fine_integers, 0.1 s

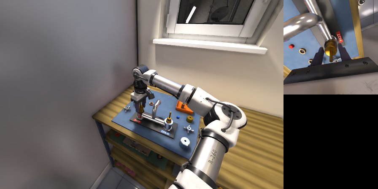R 711 145 97, 0 1 -100, -91 42 0, 47. Base. Camera 255 22 527, 79 20 -58, 25 -97 0
71132,14476,9667,-16854,26467,56,4693,0,0,0

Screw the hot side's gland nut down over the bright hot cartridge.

71157,14470,9689,-22574,21808,69,4693,-11,-3,-2
